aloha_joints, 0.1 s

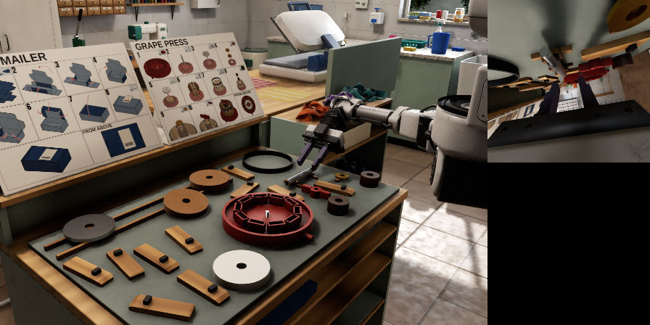R joints 70 83 -92 52 -39 105 -106, 711 -281 949, -5 85 -52, -100 -5 1, 36. Torso joints 667. Base. Camera 94 712 1412, 61 -70 -37, -75 -66 2
[1.230, 1.451, -1.600, 0.905, -0.681, 1.834, -1.847, 0.33, 0.667, 0.000, 0.000, 0.000]

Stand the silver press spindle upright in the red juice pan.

[1.195, 1.432, -1.592, 0.812, -0.672, 1.850, -1.869, 0.33, 0.667, 0.000, 0.000, 0.000]
